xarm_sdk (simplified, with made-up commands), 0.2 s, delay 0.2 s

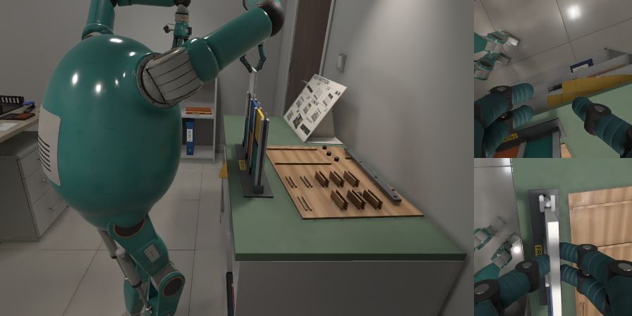R 513 -25 354, 7 -5 -100, 77 -63 8, 2, tips 0 -9 145, 12 11 146, -12 10 146. L 379 268 359, 0 1 -100, 89 45 0, 35, tips 0 27 145, 12 -26 147, -12 -26 147. Base. Camera -352 -835 482, 65 65 -40, 72 -69 6
right.set_servo_cartesian([513.1, -25.1, 354.2, 175.2, -0.2, 50.7])
right.set_gripper_position(14)
right.move_thumb(0.0, -8.7, 144.7)
right.move_index(11.5, 10.5, 146.0)
right.move_middle(-11.5, 10.4, 146.0)
left.set_servo_cartesian([378.8, 267.9, 358.9, 179.8, -0.5, 117.0])
left.set_gripper_position(238)
left.move_thumb(0.0, 26.5, 145.3)
left.move_index(11.5, -25.9, 147.2)
left.move_middle(-11.5, -25.9, 146.8)
base.move(0.0, 0.0, 0.0)

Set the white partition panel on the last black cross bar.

right.set_servo_cartesian([513.6, -25.2, 341.6, 175.2, -0.2, 50.6])
right.set_gripper_position(0)
right.move_thumb(0.0, 20.4, 125.7)
right.move_index(11.5, -14.4, 133.0)
right.move_middle(-11.5, -14.5, 133.0)
left.set_servo_cartesian([378.9, 267.9, 358.8, 179.8, -0.5, 117.0])
left.set_gripper_position(240)
left.move_thumb(0.0, 26.6, 145.3)
left.move_index(11.5, -26.9, 147.1)
left.move_middle(-11.5, -26.0, 146.7)
base.move(0.1, 0.1, 0.0)
